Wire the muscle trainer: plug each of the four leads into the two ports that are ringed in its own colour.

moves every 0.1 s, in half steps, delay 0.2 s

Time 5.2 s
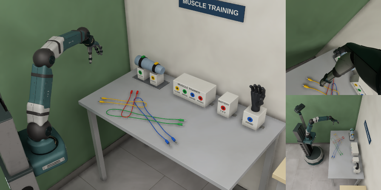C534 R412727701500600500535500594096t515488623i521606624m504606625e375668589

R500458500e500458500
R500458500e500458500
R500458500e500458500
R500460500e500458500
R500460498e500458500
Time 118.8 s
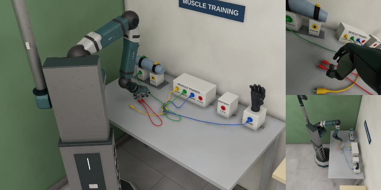C534 R481792676490595529594500534011t517529606i517566608m506543574e474657660

hold
R491516507498494500500
R481532512496490498500
R475540514496486498500
R477538512496488498500
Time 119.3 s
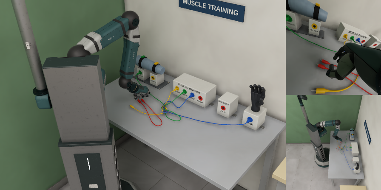C534 R480795677489595528593500537011t517529606i517566608m506543574e474660662

R485536509498492500500
R492532505
R498526502500498500500
R500518500
R504514502
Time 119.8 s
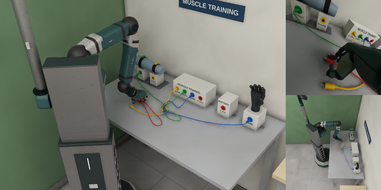C534 R476804679488596525591500542010t517529606i518565607m506543574e472668665

R504516504t500503500i500497501
R504516504
R500516502i499499503
Rt500503500i499499503
Rt500503500
